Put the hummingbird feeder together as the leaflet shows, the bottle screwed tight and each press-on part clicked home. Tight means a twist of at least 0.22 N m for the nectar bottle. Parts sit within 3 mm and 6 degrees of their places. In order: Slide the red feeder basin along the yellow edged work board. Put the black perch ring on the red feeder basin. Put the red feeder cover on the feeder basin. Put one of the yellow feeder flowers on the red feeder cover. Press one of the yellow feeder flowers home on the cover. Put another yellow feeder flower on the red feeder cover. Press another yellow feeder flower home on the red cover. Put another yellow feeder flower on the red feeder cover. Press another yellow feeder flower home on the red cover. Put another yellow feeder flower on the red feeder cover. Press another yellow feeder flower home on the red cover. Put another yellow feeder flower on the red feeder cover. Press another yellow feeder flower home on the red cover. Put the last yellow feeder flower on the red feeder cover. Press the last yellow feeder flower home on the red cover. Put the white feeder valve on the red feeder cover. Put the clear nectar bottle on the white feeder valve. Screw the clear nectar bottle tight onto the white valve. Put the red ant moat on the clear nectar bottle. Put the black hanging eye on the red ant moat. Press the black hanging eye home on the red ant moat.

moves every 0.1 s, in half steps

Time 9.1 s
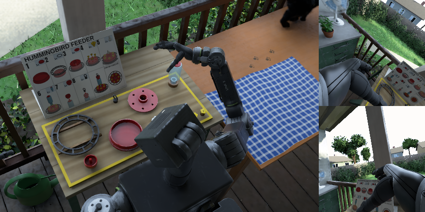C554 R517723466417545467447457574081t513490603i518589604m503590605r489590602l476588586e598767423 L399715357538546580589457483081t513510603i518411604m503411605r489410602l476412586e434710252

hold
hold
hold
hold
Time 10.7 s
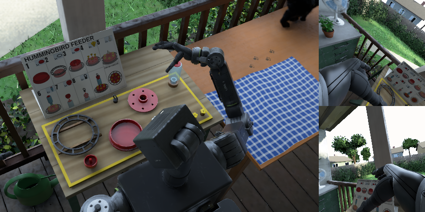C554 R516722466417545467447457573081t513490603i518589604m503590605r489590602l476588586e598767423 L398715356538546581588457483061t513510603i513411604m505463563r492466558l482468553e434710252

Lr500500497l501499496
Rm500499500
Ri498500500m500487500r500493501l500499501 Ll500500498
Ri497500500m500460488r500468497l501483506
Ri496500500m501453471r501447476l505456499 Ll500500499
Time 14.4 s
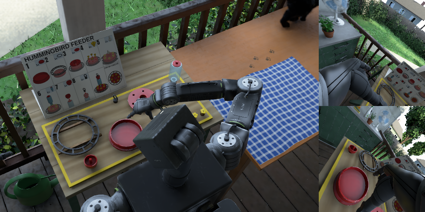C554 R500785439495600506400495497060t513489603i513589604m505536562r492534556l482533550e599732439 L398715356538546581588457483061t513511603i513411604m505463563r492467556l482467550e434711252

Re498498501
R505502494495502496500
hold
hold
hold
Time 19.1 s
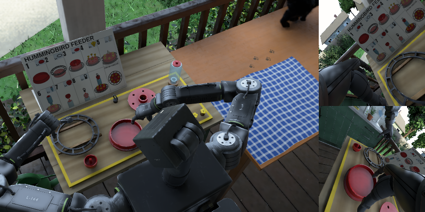C554 R503793437500600500400500500049t512496603i513579603m505536562r492534556l482533550e599734439 L410786422500600500552500414048t513502604i513421603m505463563r492467556l482467550e401725330

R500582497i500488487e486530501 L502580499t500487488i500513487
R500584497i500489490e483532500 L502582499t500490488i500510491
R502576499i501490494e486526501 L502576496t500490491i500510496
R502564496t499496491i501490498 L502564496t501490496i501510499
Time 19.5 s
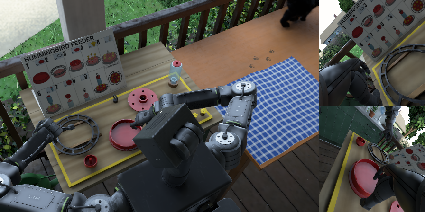C554 R502805437500600500400500500032t514506602i513565592m505536562r492534556l482533550e597739439 L410798422500600500551500414026t513488591i513436592m505463563r492467556l482467550e401731332

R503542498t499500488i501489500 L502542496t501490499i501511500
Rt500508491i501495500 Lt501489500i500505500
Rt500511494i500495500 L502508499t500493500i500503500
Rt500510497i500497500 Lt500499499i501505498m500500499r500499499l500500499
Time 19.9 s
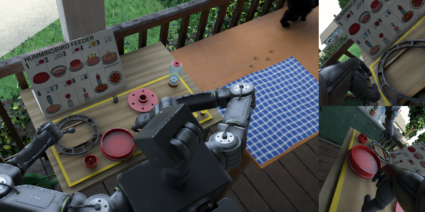C554 R503809437500600500400500500021t513513591i514557592m505536562r492534556l482533550e596741439 L410802422500600500551500414011t514477591i514443592m505463563r492467556l482467550e402733333

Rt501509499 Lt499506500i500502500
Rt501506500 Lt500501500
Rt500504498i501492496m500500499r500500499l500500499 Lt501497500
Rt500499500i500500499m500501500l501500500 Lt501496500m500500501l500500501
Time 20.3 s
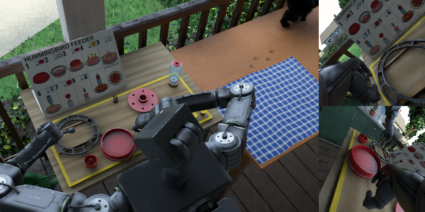C554 R503809437500600500400500500010t514521590i515552590m505536562r492534555l482533550e596741439 L410802422500600500551500414011t514478591i514445592m505463562r492466555l482467550e402733333

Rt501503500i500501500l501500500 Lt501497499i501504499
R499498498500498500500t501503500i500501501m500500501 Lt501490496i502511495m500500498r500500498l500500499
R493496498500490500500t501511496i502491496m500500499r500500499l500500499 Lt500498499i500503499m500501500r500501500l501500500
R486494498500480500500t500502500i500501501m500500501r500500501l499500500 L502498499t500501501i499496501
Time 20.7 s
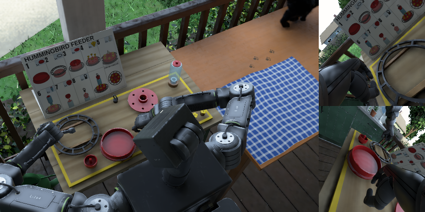C554 R502809437500600500400500498004t515526589i516549589m505537562r492534555l482533549e596740439 L410802422500600500551500414002t515472589i516451589m505464562r492466554l482467550e402733333

R479490498500466500500l500500501 Lm500500501l500500501
R473488500500454500500m500500501r500500501l500500501 Lr500500501
R467486499500444500500
R462484498500436500500
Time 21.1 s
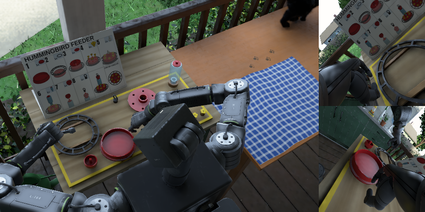C554 R498808437501600500403501474009t514524591i515555592m505537563r492533556l482533550e591739441 L410802422500600500551500414009t515476590i514445591m506463562r492467555l482467550e402733333

R459482498500432500500
R459484498501432502500
R462490496500436503500
R466498495500444503500
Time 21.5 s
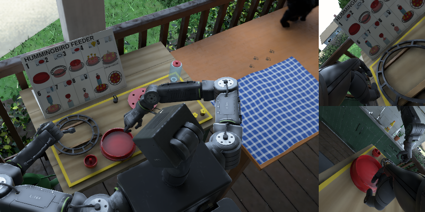C554 R492806437500600500418501443009t514524591i515555592m505537563r492533556l482533550e581740444 L410802422500600500551500414009t515476591i514445591m506463562r492467556l482467550e402733333

R475512496498458501500
R483522497500470500500
R490520497
hold
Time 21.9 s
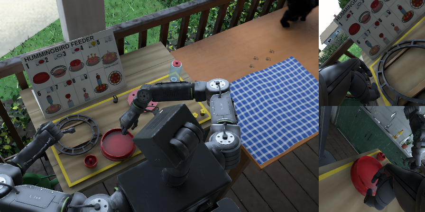C554 R489809437500600500428500430009t514524591i515555592m505537563r492533556l482533550e574743444 L410802422500600500551500414009t515476591i514445591m506463562r492467556l482467550e402733333

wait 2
R502500499
L502498499
R502502499
R503512500
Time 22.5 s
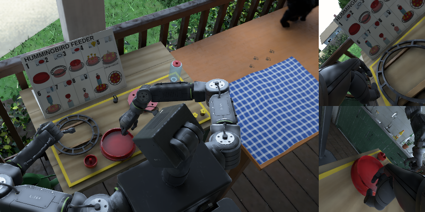C554 R489809437500600500429500430009t514524591i515555592m505537563r492533556l482533550e573744444 L410802422500600500551500414009t515476591i514445591m505463562r492467556l482467550e402733333

R503522500501498502500
R503530500
R502532499t500504500i500496500e490512497
R502526499t500505500i500495500
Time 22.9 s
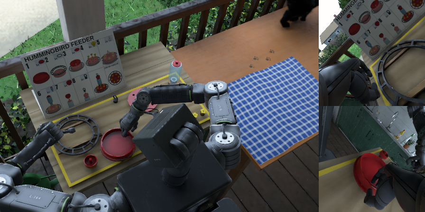C554 R489814437500600500429500429007t514526591i515553592m505537563r492533556l482533550e572746443 L410802422500600500551500414009t515476591i514445591m506463562r492467556l482467550e402733333

R500516497i500494500
Ri501494500
Ri501494500
Rt500501500i501494500
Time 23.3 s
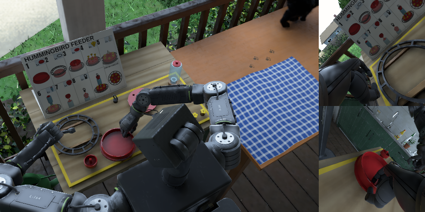C554 R489815437500600500429500429000t515529591i516546592m505537562r492533556l482533550e572746443 L410802422500600500551500414009t515476591i514445591m505463562r492467556l482467550e402733333

Rt500503500i501495499
Rt500504500i500499500
Rt500505500i500500499
Rt500501499i500497498
Rt501504497i501493496m500500499r500500498l500500498
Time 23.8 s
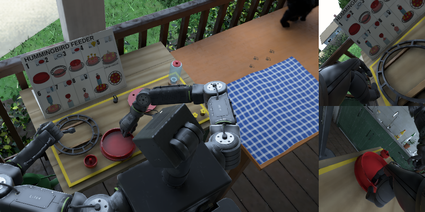C554 R489815437500600501429500429000t514531591i516544592m505537562r492533556l482533550e572746443 L410802422500600500551500414009t515476591i514445591m506463562r492467556l482467550e402734333

R502502499t501507495i502490494m500500497
Rr500500497l501500498
R504500502t501508496m500500497l501501498
R511500509m500500497r500500498
R520500517r500500498l500500498
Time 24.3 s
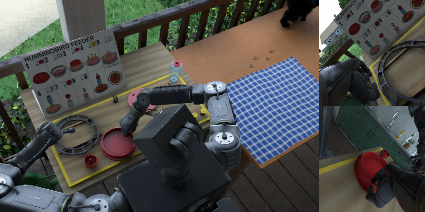C554 R489815438500600500429500429000t515531590i516543592m506537558r492533552l482534547e572746443 L410802422500600500551500414009t515476591i514445591m506463562r492467556l482467550e402734333

R528500524m500500497r500500498l500500498
R530500528
R533500528m500500498r500500498l500500498
R533500528m500500498r500500498
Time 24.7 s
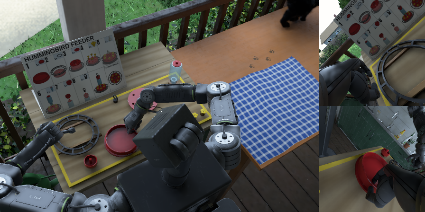C554 R494815442500600500429500429000t515531590i516543592m506537555r492533550l482534545e575746443 L410802422500600500551500414009t515476591i514445591m505463562r492467556l482467550e402734333

R530500528
R530500528t501508495m500501498r500501498l500501498
R530500528
R528500524
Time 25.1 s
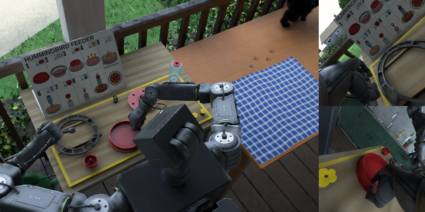C554 R498815446500600500429500429000t515531590i516543592m506538553r492534548l482534543e578746442 L410802422500600500551500414009t515476591i514445591m505463562r492467556l482467550e402734333

R520500517
hold
Rr500501499l500501500
hold
hold
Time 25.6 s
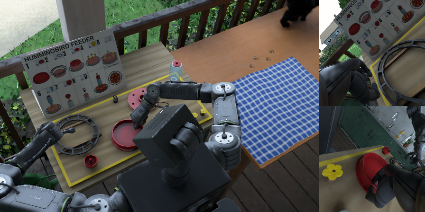C554 R500815448500600500429500429000t515531590i516543592m506538553r492535547l482535543e579746442 L410802422500600500551500414009t515476591i514445591m506463562r492467556l482467550e402734333

Rt500506497i501494496 L502516499
R502502499t500502499i500498499 L502534499e505510514
Rt500499500i500501500 L503548498
Rt500498500 L502548499
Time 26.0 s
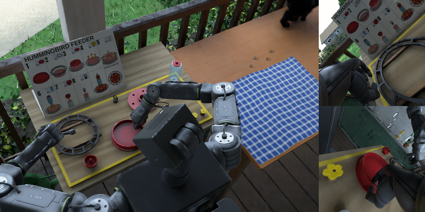C554 R500816448500600500429500429000t515531590i516544592m506538553r492535547l482535543e579746442 L410806422500600500551500414009t515476591i514445591m506463562r492467556l482467550e402735334

R502502499t500498500i500502500 L503536498
Rt500497500i499503500 L502520499
Rt500494501i499509500m500499502r500500501l500499501
R500496497t500494501i499509500m500499505r500498503l500498504
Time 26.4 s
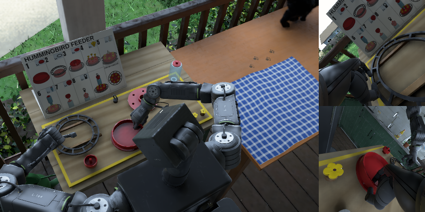C554 R500816448500600500429500429003t515527590i515548592m506538553r492535547l481535543e579746442 L411810422500600500551500414009t515476591i514445591m506463562r492467556l482467550e403737335

R500474497498502501500t500497500r500499505l500499503
R498450497498504501500t500499500m500500505l501499504e508474507
R486434498500516500500m500500505r500500502l500500502
R470430497500532500500r500500502
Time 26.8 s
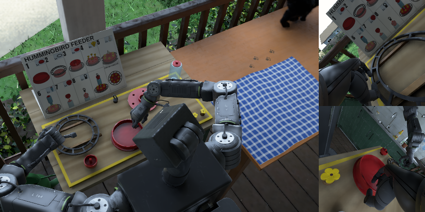C554 R499811448499600500428500431009t515524591i515555592m506537559r492534552l482534547e581743443 L411811422500600500551500414009t515476591i514445591m505463562r492467556l482467550e403737335

R453442497500550500500l500500501
R439460495498562501500r500500502l500500501
R431478494498572501500r500500503l501499502
R425488493498576501500e470478510
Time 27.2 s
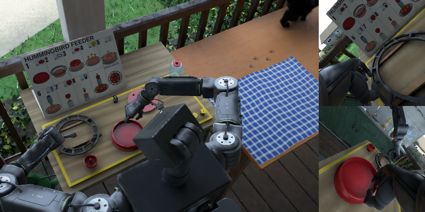C554 R491804448500600500411500455009t514524591i515555592m506537562r492534554l482533549e580739444 L411811422500600500551500414009t515476591i514445591m506463562r492467556l482467550e403737335

R424492494501580502500m500500501
R422492492501580502500
R422494492501580502500
R420494492501580504500
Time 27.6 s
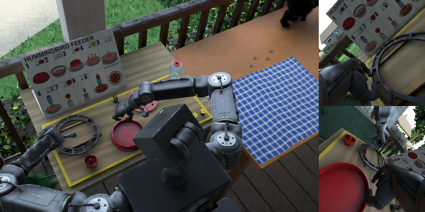C554 R480803447501600500400501495009t514524591i515555592m506537562r492534556l482533550e573736446 L411811422500600500551500414009t515476591i514445591m506463562r492467556l482467550e403737335

R421494493501580504500
R421494493502580503500
R421494493502582503500
R421494493502582503500
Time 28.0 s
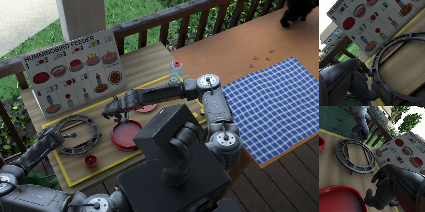C554 R468802446501600499407501536009t514524591i515555592m506537563r492534556l482533550e562740445 L411811422500600500551500414009t515476591i514445591m505463562r492467556l482467550e403737335

R422496495502582503500
R424500494501580502500e388532468
R429512495503576500500e388528463
R436526494503566500500
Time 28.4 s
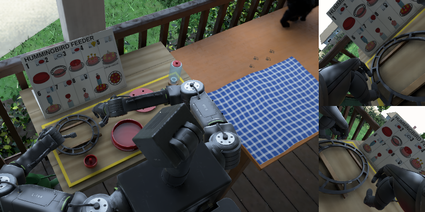C554 R455802446500600499430501571009t515524591i515555592m506537563r492534556l482533550e547745441 L410811422500600500551500414009t515476591i514445591m505463562r492467556l482467550e403737335

R455542496503550500500
R472550496503532500500
R489542498502518499500
hold
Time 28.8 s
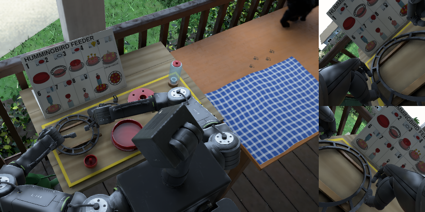C554 R449809446500600500447500585009t515524591i515555592m506537563r492534556l482533550e537750435 L410811422500600500551500414009t515476591i514445591m505463562r492467556l482467550e403737335

R502512499
hold
hold
hold
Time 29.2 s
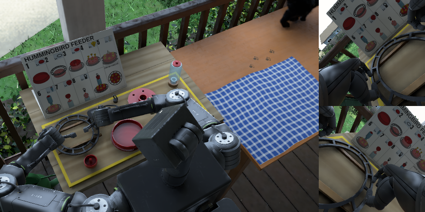C554 R449811446500600500448500585009t515524591i515555592m506537563r492534556l482533550e536751435 L410811422500600500551500414009t515476591i514445591m506463562r492467556l482467550e403737335

R503508500 L502506499
R504518502 L503516500
R504524502 L503522500
R503524500 L503522500
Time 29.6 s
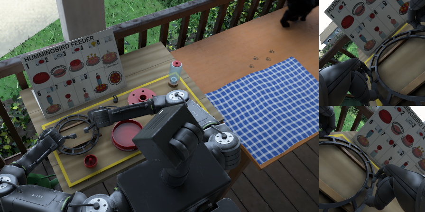C554 R449813446500600500448500585009t515524591i515555592m506537563r492534556l482533550e536752434 L410813422500600500551500414009t515476591i514445591m506463562r492467556l482467550e403738335

R503522498 L502522499
R503520498 L503520498
R503514498 L503514498
hold
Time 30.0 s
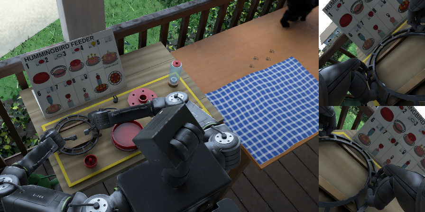C554 R449816446500600500448500585008t515525590i515555591m506537563r492534556l482533550e535754433 L411815422500600500551500414009t515476590i514445591m505463562r492467556l482467550e404740335

R503508500
hold
hold
R504504502t500502500i500498500 L500504500t499498500i500502500
Rt500504500i500495500 Lt500495500i501504500
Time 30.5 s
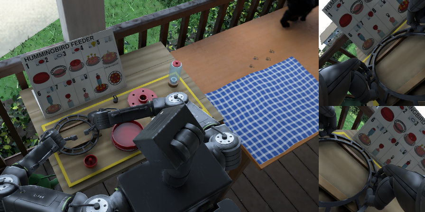C554 R449816445500600500448500585007t515525590i515554591m506537563r492534556l482533550e535754433 L411815422500600500551500414008t515475590i515446591m505463562r492467556l482467550e404740336

R504502502 L499502498
Ri501495500 L499502498i501504500
Rt499503500i500495500 Li500504500
Ri500495500 Li500504501
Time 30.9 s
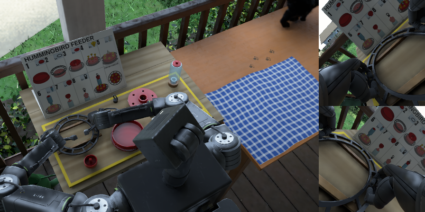C554 R449816446500600500448500585002t515527591i515548592m506537563r492534556l482533550e535754433 L411816422500600500551500414002t516472591i515451591m506463562r492467556l482467550e404740336

Rt499499500i500499500 Lt499503500i500504501
Rt500502498i501498498m500500499r500500499 Li500505500
R503502500501500502500t500505497i501495496m500500497r500500497l500500498 Lt499498499i500502498l501500499
R504502499t500508496i501493495 Lt500493497i501504496m500500498r500500498l501500498
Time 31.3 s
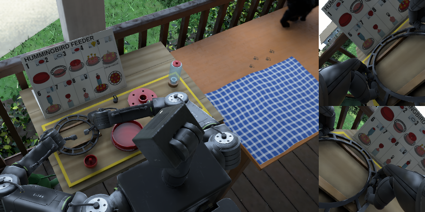C554 R449816446500600500448500585000t516530589i516545590m506537561r492534554l482533549e535754433 L411816422500600500552500414002t515474590i516454591m506463562r492467556l482467550e404740336

Rm500500497l501500498 Lt500490496i501506495m500500497
Rt500506498i501493497m500500497r500500498l501500498 Lr500500497l500500498
Rr500500498 Lt500493498i501506497m500500497l500500498
Rm500500497r500500498l500500498 Lm500500497r500500498
